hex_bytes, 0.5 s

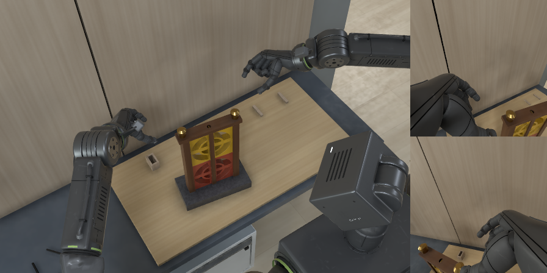R 70 912 834, -65 63 -42, -53 2 85, 33, tips 13 8 104, 13 71 106, 6 37 63, -8 34 55, -18 33 50. L -174 904 694, 56 78 27, 41 2 -91, 33, tips 12 -8 104, 13 -71 105, 5 -36 63, -8 -34 55, -18 -33 49. Base. Camera 1304, -4 80 59, 100 5 0

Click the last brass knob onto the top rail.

done
